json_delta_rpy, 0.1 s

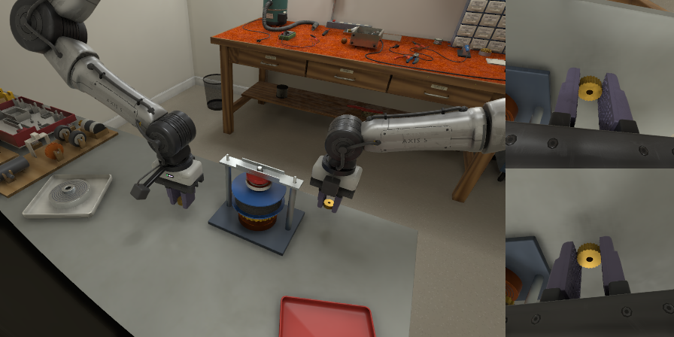R 204 -122 53, -1 0 -100, 30 -95 0, 23. L -14 142 53, 0 0 -100, -19 98 0, 23. Base. Camera 494 321 531, -62 -50 -61, -64 77 2

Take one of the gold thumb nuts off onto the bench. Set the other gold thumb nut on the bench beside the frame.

{"right": {"position": {"x": 1.2, "y": -0.6, "z": -3.2}, "rotation": {"roll": 0.1, "pitch": -0.2, "yaw": -1.3}, "grip": 0.00}, "left": {"position": {"x": -1.5, "y": 1.7, "z": -3.3}, "rotation": {"roll": 0.0, "pitch": 0.0, "yaw": -1.2}, "grip": 0.00}}
